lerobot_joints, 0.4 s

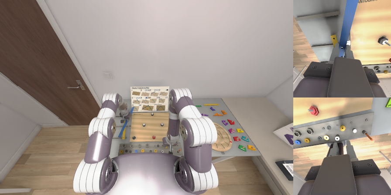R joints -6 40 41 121 0 -23 5, 256 -169 129, 1 0 -100, 1 -100 0, 28. L joints 0 75 6 77 -1 22 -16, 518 188 79, 1 1 -100, -30 -95 -1, 21. Torso joints 872. Base. Camera 23 -2 955, 67 -1 -74, -2 -100 0
{"right_j1.pos": -5.9, "right_j2.pos": 39.6, "right_j3.pos": 41.3, "right_j4.pos": 121.3, "right_j5.pos": 0.3, "right_j6.pos": -22.7, "right_j7.pos": 5.3, "right_grip.pos": 30, "left_j1.pos": -0.3, "left_j2.pos": 74.5, "left_j3.pos": 5.6, "left_j4.pos": 76.9, "left_j5.pos": -1.0, "left_j6.pos": 22.2, "left_j7.pos": -16.1, "left_grip.pos": 23, "t1.pos": 872.5, "forward.pos": 0.0, "left.pos": 0.0, "turn_left.pos": 0.0}

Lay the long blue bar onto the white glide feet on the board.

{"right_j1.pos": -5.9, "right_j2.pos": 39.6, "right_j3.pos": 41.4, "right_j4.pos": 121.3, "right_j5.pos": 0.2, "right_j6.pos": -22.8, "right_j7.pos": 5.3, "right_grip.pos": 30, "left_j1.pos": -12.2, "left_j2.pos": 73.8, "left_j3.pos": 6.4, "left_j4.pos": 76.9, "left_j5.pos": -0.1, "left_j6.pos": 22.6, "left_j7.pos": -15.4, "left_grip.pos": 0, "t1.pos": 872.5, "forward.pos": -0.1, "left.pos": 0.1, "turn_left.pos": 0.0}
